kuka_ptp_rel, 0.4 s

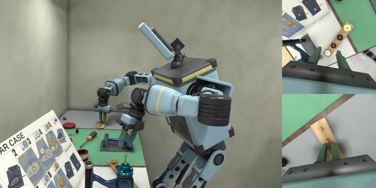R joints 107 70 -100 107 -98 73 -19, 449 -388 25, 1 1 -100, 85 -52 0, 15. L joints 125 64 -101 130 -104 80 10, 444 275 156, 29 2 -96, -81 -53 -26, 49. Torso joints 420. Base. Camera 660 1098 540, -30 -93 -19, -95 30 7

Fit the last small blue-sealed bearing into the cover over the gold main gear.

R: PTP_REL {A1 2.82, A2 0.50, A3 -1.37, A4 1.02, A5 1.21, A6 1.07, A7 0.21}
R: GRIP(0.0)
L: PTP_REL {A1 -0.19, A2 0.01, A3 -0.12, A4 -0.02, A5 -0.16, A6 -0.13, A7 0.01}
SET_torso({t1 1.0})
